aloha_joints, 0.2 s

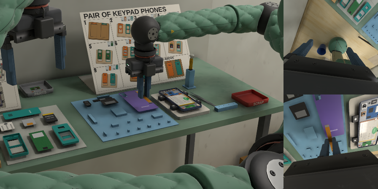R joints 103 46 -94 120 -80 91 -84, 651 -142 65, 0 -1 -100, -39 -92 0, 11. L joints 120 65 -82 120 -60 112 -118, 550 329 302, 0 0 -100, 0 -100 0, 110. Torso joints 489. Camera -111 798 604, 58 -71 -41, -77 -64 3
[2.087, 1.128, -1.439, 2.096, -1.056, 1.953, -2.056, 1.00, 1.803, 0.811, -1.633, 2.087, -1.390, 1.586, -1.467, 0.10, 0.489]

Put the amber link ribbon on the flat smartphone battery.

[2.087, 1.128, -1.440, 2.096, -1.056, 1.953, -2.057, 1.00, 1.820, 0.908, -1.646, 2.150, -1.382, 1.595, -1.502, 0.08, 0.489]
